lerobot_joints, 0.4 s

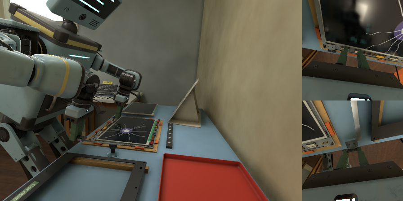R joints 108 61 -104 139 84 -81 77, 279 -237 52, -22 1 -98, 1 -100 -1, 29. L joints 91 29 -83 119 82 -96 90, 332 80 46, -23 -1 -97, 1 -100 0, 29. Torso joints 408. Base. Camera 625 -767 311, -13 97 -19, 99 14 5
{"right_j1.pos": 108.3, "right_j2.pos": 61.2, "right_j3.pos": -104.0, "right_j4.pos": 139.3, "right_j5.pos": 83.8, "right_j6.pos": -81.3, "right_j7.pos": 77.4, "right_grip.pos": 26, "left_j1.pos": 91.3, "left_j2.pos": 29.0, "left_j3.pos": -82.8, "left_j4.pos": 119.4, "left_j5.pos": 81.7, "left_j6.pos": -95.8, "left_j7.pos": 90.1, "left_grip.pos": 27, "t1.pos": 408.5, "forward.pos": 0.0, "left.pos": 0.0, "turn_left.pos": 0.0}

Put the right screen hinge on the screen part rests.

{"right_j1.pos": 103.7, "right_j2.pos": 63.0, "right_j3.pos": -107.9, "right_j4.pos": 135.6, "right_j5.pos": 76.9, "right_j6.pos": -77.3, "right_j7.pos": 73.2, "right_grip.pos": 0, "left_j1.pos": 88.9, "left_j2.pos": 42.2, "left_j3.pos": -83.3, "left_j4.pos": 131.2, "left_j5.pos": 78.9, "left_j6.pos": -94.6, "left_j7.pos": 88.5, "left_grip.pos": 38, "t1.pos": 408.6, "forward.pos": 0.2, "left.pos": 0.1, "turn_left.pos": 0.0}
